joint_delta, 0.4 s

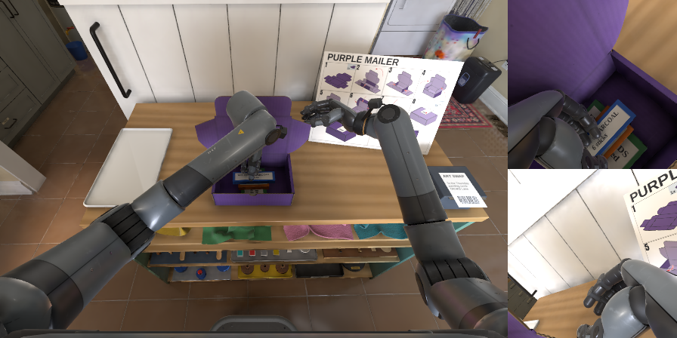R joints 20 26 -1 91 80 -57 29, 652 -157 1018, -1 94 -34, 100 0 -4, 22, tips 17 27 123, 25 66 125, 6 66 124, -14 67 121. L joints 40 13 -42 87 33 -102 45, 530 4 912, -51 8 -86, -85 12 52, 22, tips 17 -27 124, 25 -66 124, 6 -66 125, -14 -66 121. Torso joints 719. Base. Head 0 53. Camera 121 0 1466, 61 0 -79, 0 -100 0

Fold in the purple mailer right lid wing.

R409485514605504534446524t500487500i501511500m500511500r499511500 L501497498482505507496516t500500500i502482503m500487504r500500500 B500500500
